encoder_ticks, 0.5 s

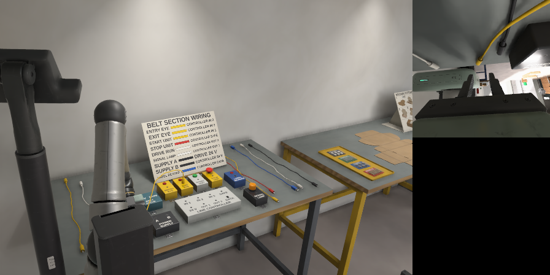R joints 22 36 1 119 -16 75 -8, 276 -152 59, -78 2 -62, -3 -100 0, 35. Torso joints 515. Base. Camera -748 166 882, 79 -47 -39, -50 -87 3
2294,2460,2057,3404,1868,2905,1962,35,515,0,0,2048

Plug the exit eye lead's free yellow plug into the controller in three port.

2297,2520,2050,3411,1874,2845,1980,33,515,0,0,2048
